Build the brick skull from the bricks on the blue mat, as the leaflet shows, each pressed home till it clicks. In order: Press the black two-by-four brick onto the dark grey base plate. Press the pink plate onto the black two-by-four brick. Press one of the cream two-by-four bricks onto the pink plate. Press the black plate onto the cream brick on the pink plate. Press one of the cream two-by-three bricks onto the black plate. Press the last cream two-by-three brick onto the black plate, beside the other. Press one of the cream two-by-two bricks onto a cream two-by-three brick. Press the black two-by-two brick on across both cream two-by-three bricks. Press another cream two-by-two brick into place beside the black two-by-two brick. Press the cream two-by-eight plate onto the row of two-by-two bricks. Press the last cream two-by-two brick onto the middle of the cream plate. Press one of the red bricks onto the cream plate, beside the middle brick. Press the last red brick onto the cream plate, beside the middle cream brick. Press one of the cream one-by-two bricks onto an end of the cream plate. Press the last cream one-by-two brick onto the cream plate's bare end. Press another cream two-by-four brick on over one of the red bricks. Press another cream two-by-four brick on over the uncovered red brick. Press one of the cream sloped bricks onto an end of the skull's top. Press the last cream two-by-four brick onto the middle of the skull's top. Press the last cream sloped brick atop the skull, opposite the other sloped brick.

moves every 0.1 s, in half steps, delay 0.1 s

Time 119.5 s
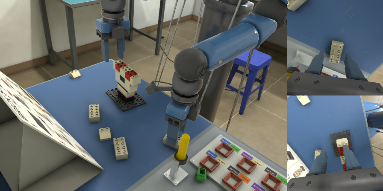C537 R480597430500600499587500549053e515547502 L532624375500600500548500588052e594547423

R468528416500518500500
R469540420500518500500
R471550427500518500500
R475560435498518499500
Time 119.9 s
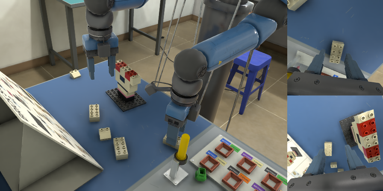C537 R473606412500600501593500536053e507547485 L532624375500600500548500588052e594547423

R481568444498518501500
R484568460498518501500
R490560476500516500500
R495544488500514500500
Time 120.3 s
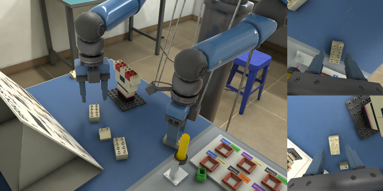C537 R470620403500600501597500524053e502545474 L532624375500600500548500588052e594547423

R499528496498512501500
R502514501
hold
R500500500500500500500
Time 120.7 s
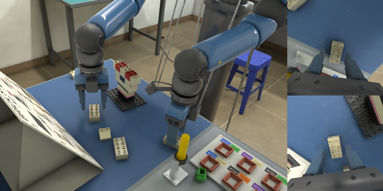C537 R470624402500600500598500519053e501544473 L532624375500600500548500588052e594547423

hold
hold
R500508500
R500518500500500500490
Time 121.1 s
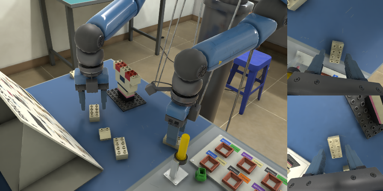C537 R469625402500600500598500519053e501544473 L532624375500600500548500588052e594547423

R502526501
R500528500
R500522500
R500514500
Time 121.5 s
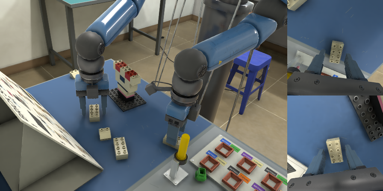C537 R469630402500600500598500519042e500544471 L532624375500600500548500588052e594547423

hold
R500502500
R500500500500500500460
R499500502500500500460
